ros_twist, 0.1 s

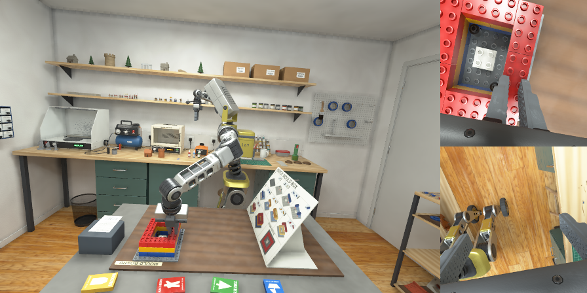R 297 -359 1283, 0 0 -100, 0 -100 0, 110. L 259 624 909, 2 -34 -94, -100 -4 0, 13. Base. Camera 118 1319 1379, -2 -98 -18, -100 1 7

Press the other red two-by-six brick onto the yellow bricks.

right_twist: {linear: {x: 0.000, y: 0.000, z: 0.000}, angular: {x: 0.00, y: 0.00, z: 0.00}}
right_gripper: {position: 0.110}
left_twist: {linear: {x: -0.001, y: 0.005, z: -0.035}, angular: {x: -0.03, y: -0.01, z: 0.00}}
left_gripper: {position: 0.013}
cmd_vel: {linear: {x: 0.000, y: 0.000}, angular: {z: 0.00}}
